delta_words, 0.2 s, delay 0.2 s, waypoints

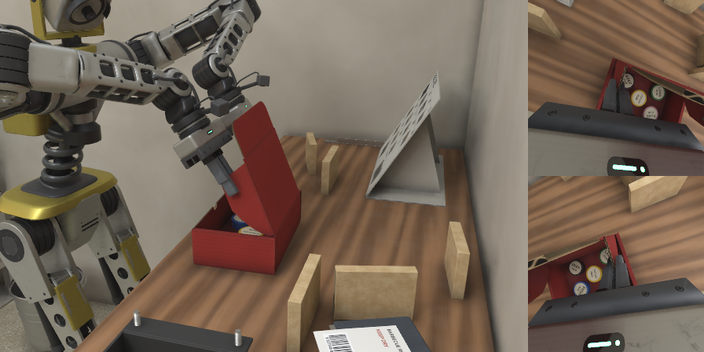R -57 355 915, 53 83 -18, -39 6 -92, 2. L 0 355 1120, 54 83 -12, -14 -5 -99, 2. Base. Camera 515, 0 34 94, 100 0 0

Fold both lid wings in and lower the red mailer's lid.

R left 20 down 30 away 5 tipnear 5 ccw 1 tipright 15 close 2 L left 20 down 30 away 5 tipnear 3 cw 1 tipright 16 close 2 B500500500
